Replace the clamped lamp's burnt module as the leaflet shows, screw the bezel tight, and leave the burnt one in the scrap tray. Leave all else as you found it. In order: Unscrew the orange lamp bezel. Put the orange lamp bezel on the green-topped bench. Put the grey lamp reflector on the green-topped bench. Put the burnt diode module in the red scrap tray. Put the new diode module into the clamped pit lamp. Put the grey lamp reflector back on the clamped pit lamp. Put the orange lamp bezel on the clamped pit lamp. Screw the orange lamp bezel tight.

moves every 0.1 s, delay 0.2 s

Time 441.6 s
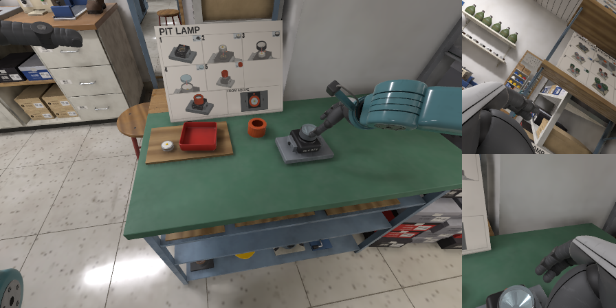C548 R562587359460587531562500579070t515504624i521589625m504590625e626533286 L452512319575507566562531428096t515512623i521394624m504394625e412587259

R498504502
hold
Rt500503500i500496500m500497500
Rt500509500i500490500m500492500
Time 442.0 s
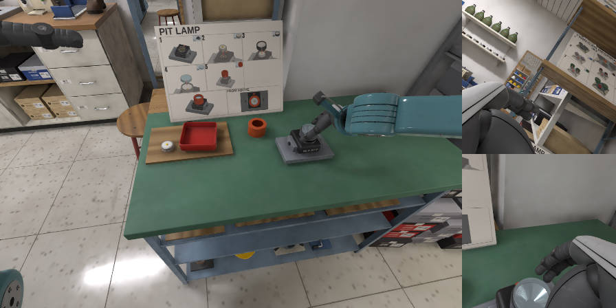C548 R559592362461587531562500579070t515504624i521589625m504590625e623533290 L452512319575507566562531428096t515512623i521394624m504394625e412587258

Rt500512500i500486500m500488500
Rt500512500i500487500m500488500
Rt500510500i500495500m500489500
Rt500498500i500501500m500495500
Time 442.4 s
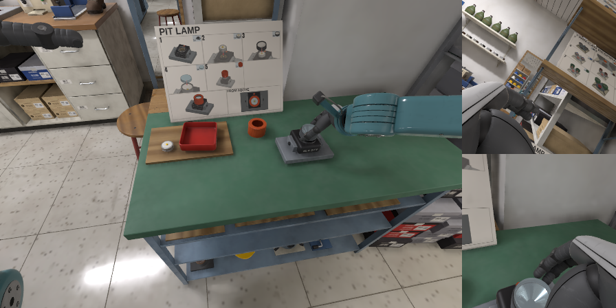C548 R559592362461587531562500579051t515513624i521578625m504581625e623533290 L452512319575507566562531428096t515512623i521394624m504394625e412587258

Rt500499500i500499500m500501500
Rt500504499i500496500m500500499
Rt500511499i500493500m500499499
Ri500494499m500497499
Rt501511499i500492499m500495499
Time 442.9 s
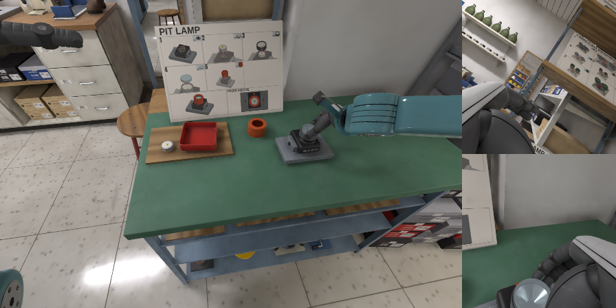C548 R559592362460586531562500579046t515515624i521576625m504576625e623533290 L452512319575507566562531428096t515512623i521394624m504394625e412587258

hold
hold
R500496500
R499491499
R495486497500499500500
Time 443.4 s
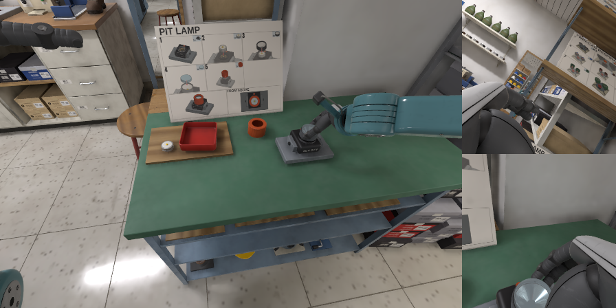C548 R559592362461587531562500579044t515516624i521575625m504575625e623533290 L452512319575507566562531428096t515512623i521394624m504394625e412587258

R488485495500497500500
R475491491500494500500
R463497486500491500500
R456502483500489500500e482491520
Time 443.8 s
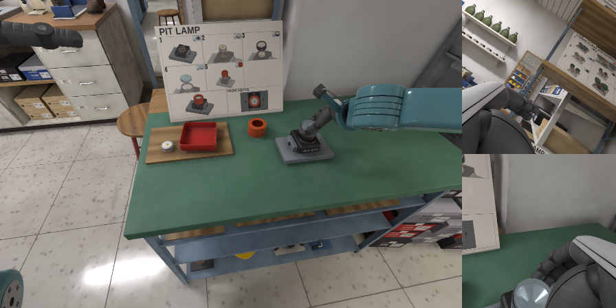C548 R555587360459586530559500581044t515516624i521575625m504575625e622531291 L452512319575507566562531428096t515512623i521394624m504394625e412587258

R454504483500487500500e480491521
R455509483500485500500e478496521
R459517484499485500500e478502520
R471528489499488500500e483509516
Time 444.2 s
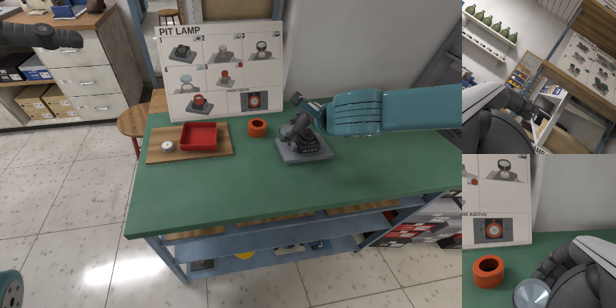C548 R537588353455587523544500590044t515516624i521575625m504575625e613528300 L452512320575507566562531428096t515512623i521394624m504394625e412588259

R484535494500490500500e490515510
R494535497500493501500e496517505
R499529499500496501500e498518502
R500520500e501517500
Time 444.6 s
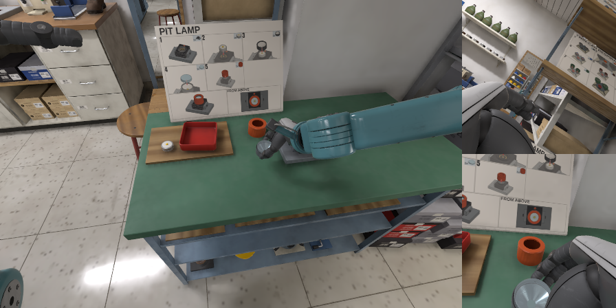C548 R526600348453587514528500596044t515516624i521575625m504575625e608533305 L452512319575507566562531428096t515512623i521394624m504394625e412587259

R500512500t501508499i500494499m500497500e500512500
R501506501t500503500i500498500m500499500e500506500
Rt500499500i500501500m500501500
Rt500499500i500502500m500502500
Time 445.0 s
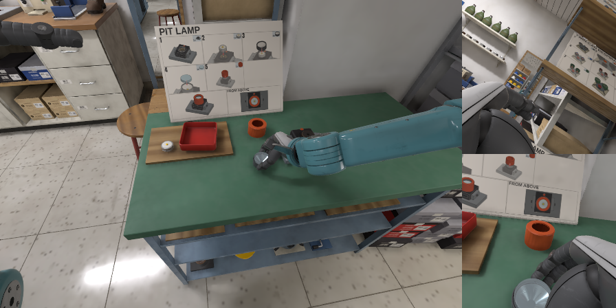C548 R526608348452587513526500596044t515516624i521575625m504575625e608538305 L452512319575507566562531428096t515512623i521394624m504394625e412587259

Rt500499500i500502500m500503500
Rt500498500i500503500m500503500
Rt500495500i500507500m500507500
Rt500491500i500511500m500513500
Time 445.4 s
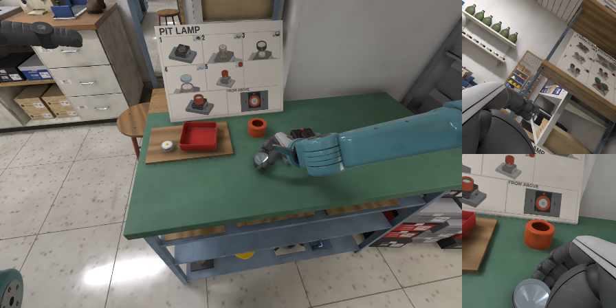C548 R526608348452587513526500596048t515514625i521577626m504577625e608538305 L452512319575507566562531428096t515512623i521394624m504394625e412587259

Rt500493500m500514500
Rt500496500i500505500m500512500
hold
hold
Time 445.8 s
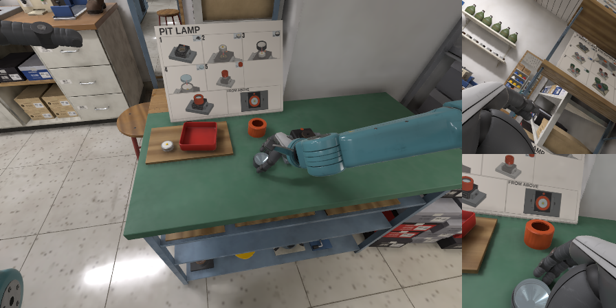C548 R526608348452587513526500596067t515506625i521587626m504589625e608538305 L452512319575507566562531428096t515512623i521394624m504394625e412587259

hold
Rm500499501
R501497500m500498501
R506487498m500497501
R511476497m500496500
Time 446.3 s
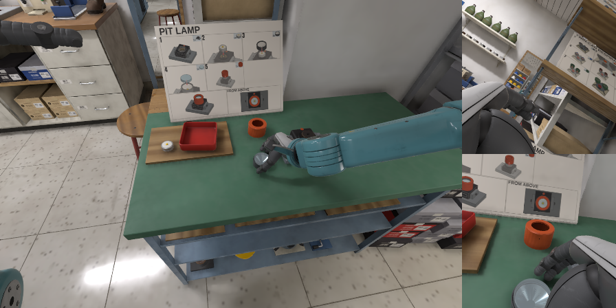C548 R526608348452587513526500596070t515505625i521588626m504593625e608538305 L452512319575507566562531428096t515512623i521394624m504394625e412587259

R514471496
R513473496
R508484498m500499500
R503494499m500499500
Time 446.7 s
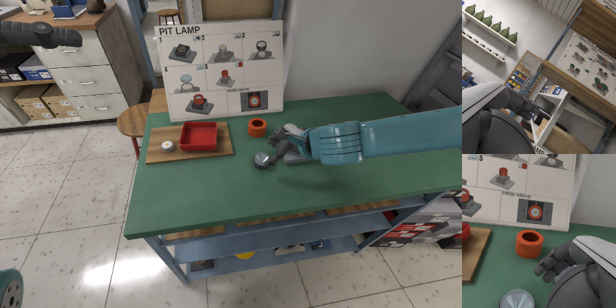C548 R531596347452586513527500596068t515506625i521588626m504589625e616534299 L452512319575506566561531428096t515512623i521394624m504394625e412587259

hold
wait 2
Rt500499500i499503500m500494499
Rt500493500i497509500m500478490
Rt500487499i495514499m501463472
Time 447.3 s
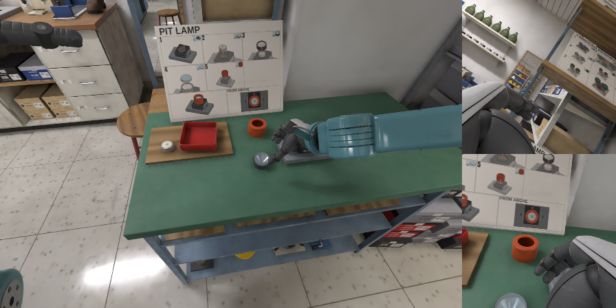C548 R532595346452587513526500596067t515506625i521588626m504588625e617534298 L452512319575507566562531428096t515512623i521394624m504394625e412587259

Rt500484498i495514498m502463459
Rm503478461
Ri498504499m502492476
Rm500499490
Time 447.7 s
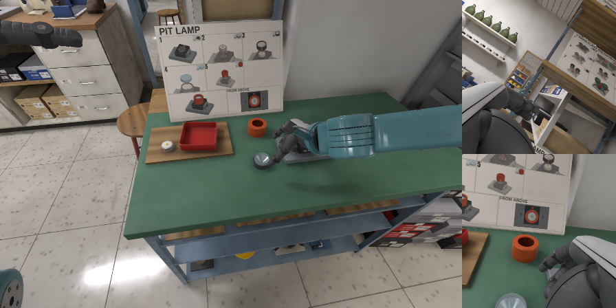C548 R532595346452587513526500596068t515492624i516603624m506547592e617534298 L452512319575507566562531428096t515512623i521394624m504394625e412587259

Rm500500496
hold
hold
hold
hold
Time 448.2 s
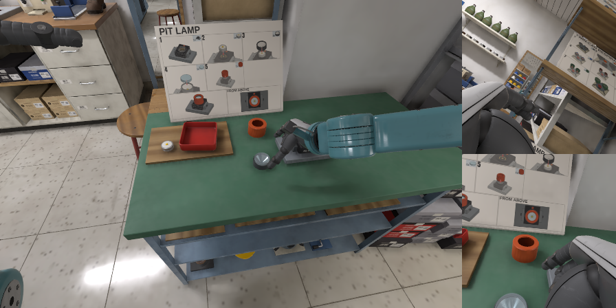C548 R532595346452587513526500596071t515488623i515605624m506544574e617534298 L452512319575507566562531428096t515512623i521394624m504394625e412587259

R504497502t500510501i500496501
R509494503500502501500t500515501i500490501
R514491504501504501500t500516497i500489501
R517490505501506502500t500514490i500487496e510497488
R520490506501508503500t501514483i500487489
R522492507501509503500i501486483
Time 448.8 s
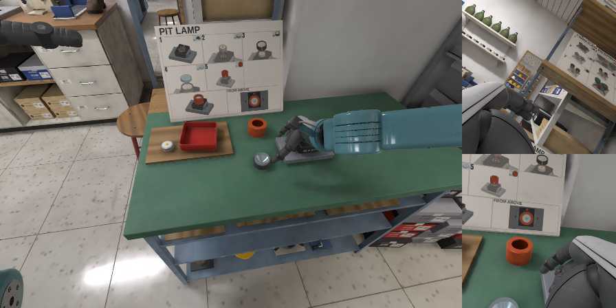C548 R536592348451586516530500595050t515504622i515594625m506544574e620533294 L452512319575507566562531428096t515512623i521394624m504394625e412587259

R523495507501510503500i501489486
R523497507501510503500t500504497i501497493
R523499507502510503500t499500500i499501500
R523501507502510503500t500504499i500498499m500500499
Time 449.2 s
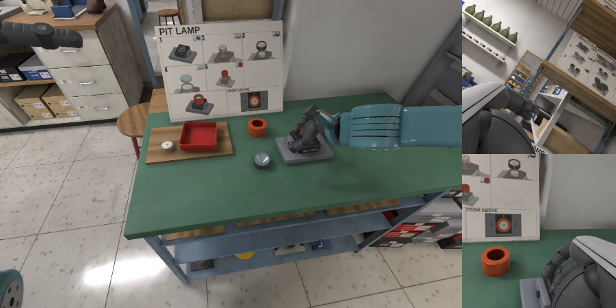C548 R544589351450584522541500591030t516516607i516578610m506544574e624534289 L452512319575507566562531428096t515512623i521394624m504394625e412587258

R523503507502509502500t500501500i500498499m500499500
R523504507502509502500t500503499
R520505506501507502500t500499500
R517505505501506501500
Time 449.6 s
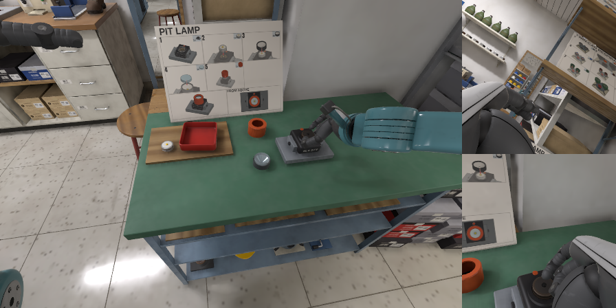C548 R555590354450580533555500584026t516518606i516576607m506543574e628537282 L452512319575507566562531428096t515512623i521394624m504394625e412587258

R514504505501504501500t500499500m500501500
R510503504501503501500
R506502502
hold
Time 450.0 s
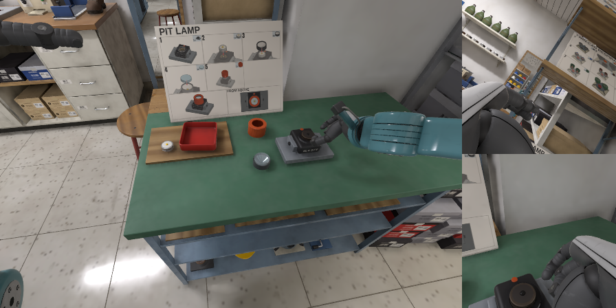C548 R562591357451579537561500579027t516518606i516576607m506543574e630538280 L452512319575507566562531428096t515512623i521394624m504394625e412587258

hold
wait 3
R499500500
hold
hold
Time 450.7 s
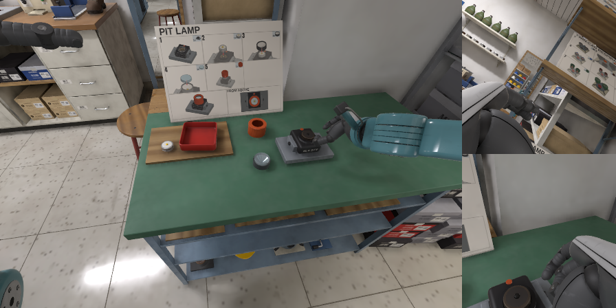C548 R563592357452579538562500578027t516518606i516576607m506544574e630538280 L452512319575507566562531428096t515512623i521394624m504394625e412587258

hold
R492505508
R485510515
R486514514e487494523
R492514508e489498516
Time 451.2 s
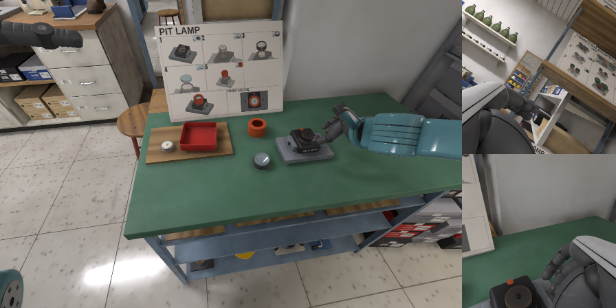C548 R561593360451579538562500579027t516518606i516576607m506544574e627538285 L452512319575507566562531428096t515512623i521394624m504394625e412587259

R497508504
R499504501
hold
Rt500502500i500497500
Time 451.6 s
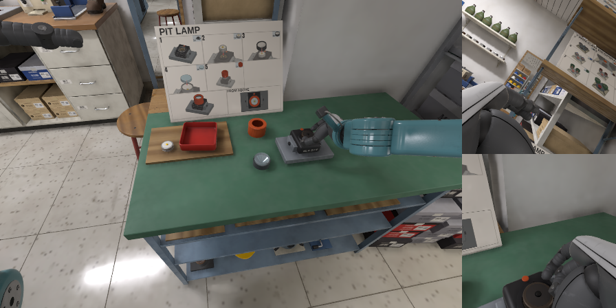C548 R558598363452579538562500578027t516518606i516576607m506544574e624538289 L452512319575507566562531428096t515512623i521394624m504394625e412587258

Rt501508500i501492500
Ri500496500
Rt500502499m500500499
Rt500502499i500498499m500500497
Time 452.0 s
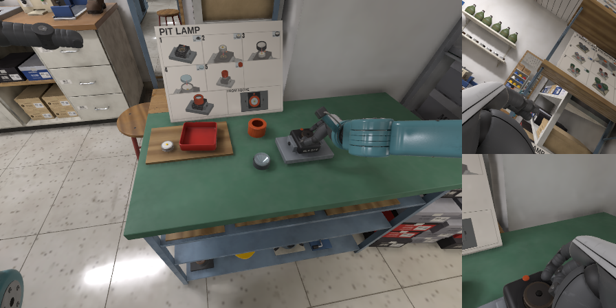C548 R558598363452579538562500578021t516522606i517571607m506544574e624538289 L452512319575507566562531428096t515512623i521394624m504394625e412587258

hold
Rt501504499i501495498m500500497
R500497500i501496499m500500497
R500494500t500502500i500497500m500500497
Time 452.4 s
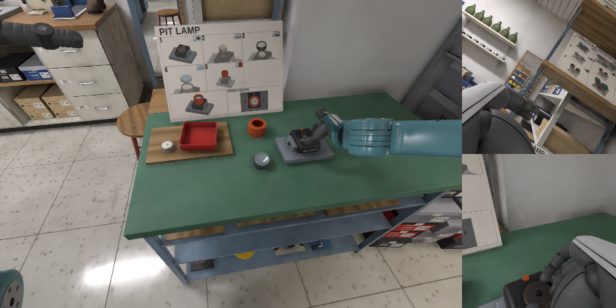C548 R558598363452579538562500578018t517524606i517570607m506544571e624538289 L452512319575507566562531428096t515512623i521394624m504394625e412587258

R500491500m500500497
R500490500m500500497
R500493500
hold
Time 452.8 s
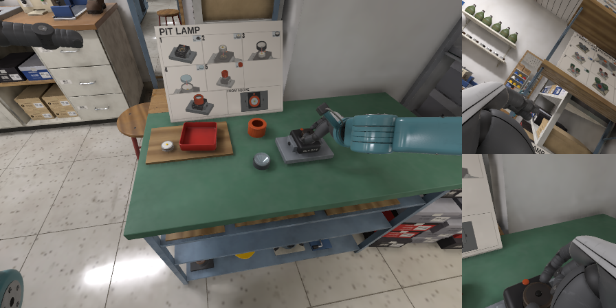C548 R558595363452579538562500578018t517524606i517570608m506544568e625537288 L452512319575507566562531428096t515512623i521394624m504394625e412587258

hold
hold
R486497502
R470495504
R456494506e469491536
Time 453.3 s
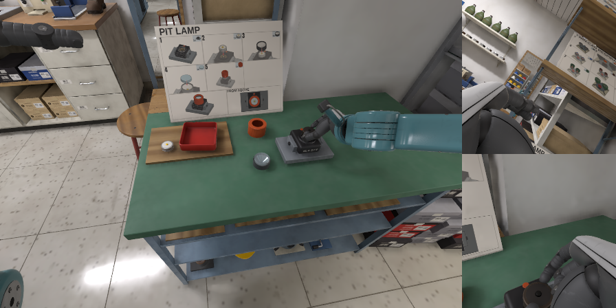C548 R556594363451578538562500579018t517524606i517570608m506544566e624537290 L452512319575507566562531428096t515512623i521394624m504394625e412587259

R449494506e460489540
R445494506500499500500e457491538
R444496506e452494535
R444498507t500504499i500496499e450497531
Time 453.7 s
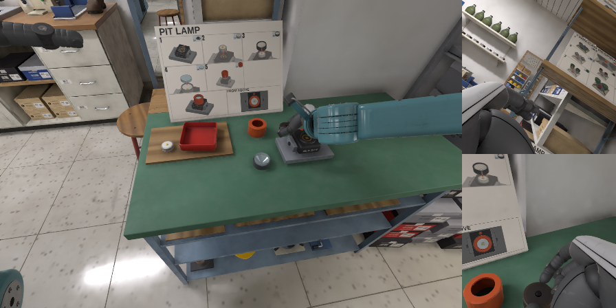C548 R535591365451579538562500579018t517524606i517570608m506544566e608533305 L452512319575507566562531428096t515512623i521394624m504394625e412587259

R443498507t500503499i500497499e448498527
R444499506t500504499e448500522
R444499506500499500500i501496498m500500499e448501517
R444499506t501505498i501495498m500501498e447502513
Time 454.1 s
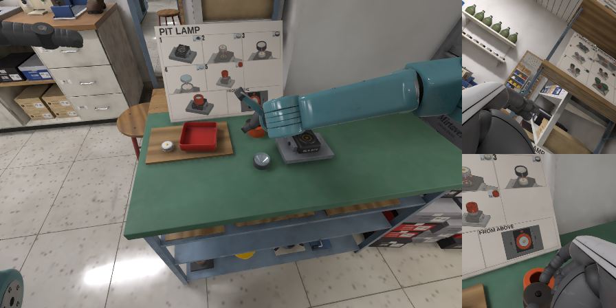C548 R511590368451579538561500579018t517524607i517570608m506544566e586532317 L452512319575507566562531428096t515512623i521394624m504394625e412587259

R444500506e447504509
R446504506t501506498i501494498m500501498e448508505
R450507506m500500498e450510501
R458510505e458511498
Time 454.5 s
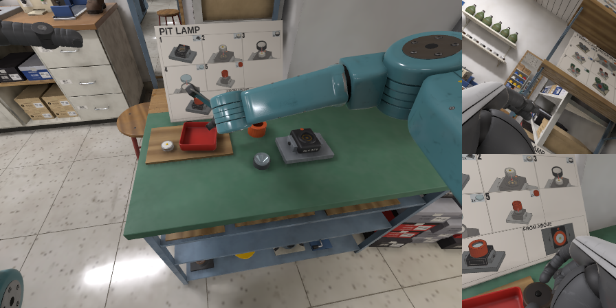C548 R487591371451579537561500579019t517524606i517570608m506545564e563533321 L452512319575507566562531428096t515512623i521394624m504394625e412587259

R468510504e469515497
R483507502
hold
Rt500506498i501495498
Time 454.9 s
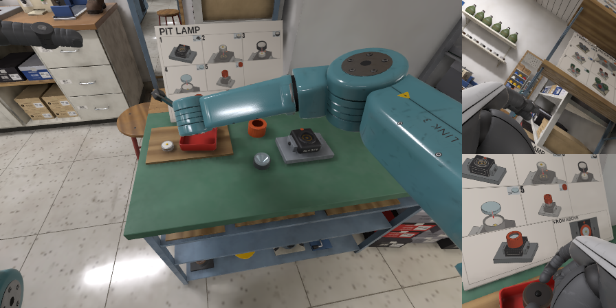C548 R473595372451579537561500579019t517524606i517570608m506545563e549539320 L452512319575507566562531428096t515512623i521394624m504394625e412587259

Rt499504499i500496499
Rt499503499i500497499m500500502
Rt500503499
Rm500499503
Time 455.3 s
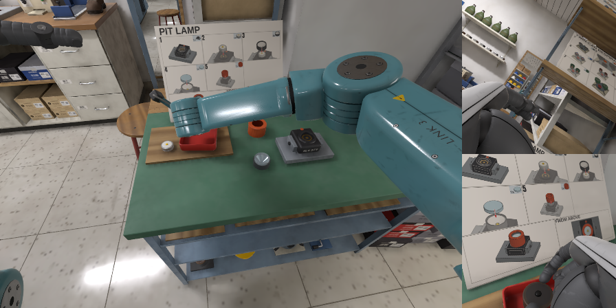C548 R473595372451579537561500579019t516524606i517570608m506545563e549539320 L452512319575507566562531428096t515512623i521394624m504394625e412587259

R501500501
hold
hold
hold
R503511503e504515500
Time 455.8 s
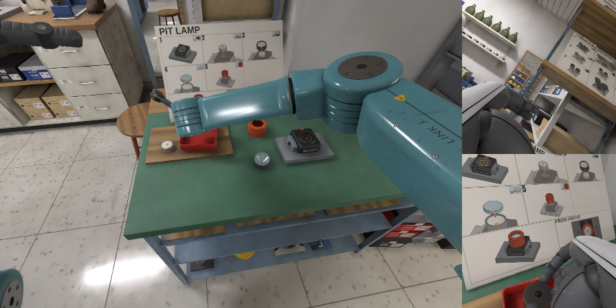C548 R473595372451579537561500580018t516524606i517570608m506544566e550539320 L452512319575507566562531428096t515512623i521394624m504394625e412587259

R505522506e506529499
R505527505m500500501e505530498
R502523502e501521497
R500517500
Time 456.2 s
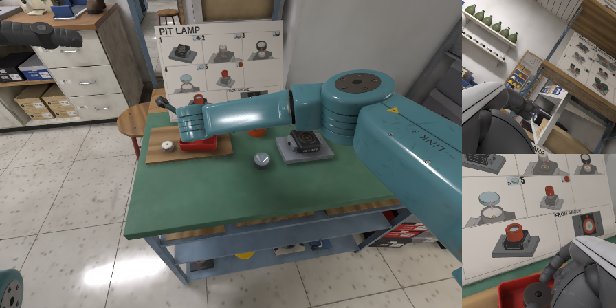C548 R475601374451579537561500579018t516524606i517570608m506544566e551545320 L452512319575507566562531428096t515512623i521394624m504394625e412587258

R500511499t500502499i500498499
Rt500501500i500499500
Rt500499500i500501500
Rt500498500i500502500
